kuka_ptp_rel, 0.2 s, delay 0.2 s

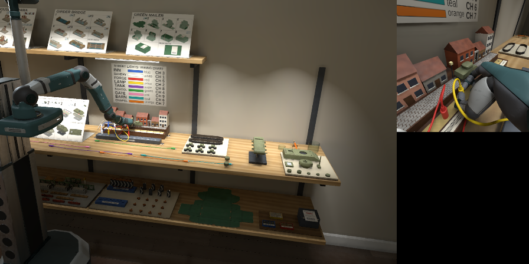R joints -64 70 83 -29 56, 342 655 58, -24 63 -74, 92 38 3, 2, tips 17 34 107, 19 56 109, 7 45 62. Torso joints 787. Base. Camera 1144 -1372 822, -12 93 -35, 99 15 4

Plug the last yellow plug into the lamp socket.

GRIP(0.0)
SET_thumb({thumb_x 0.4, thumb_y 4.1, thumb_z -2.7})
SET_index({index_x 0.5, index_y -4.4, index_z -3.2})
SET_middle({middle_x 0.0, middle_y 0.0, middle_z 0.9})
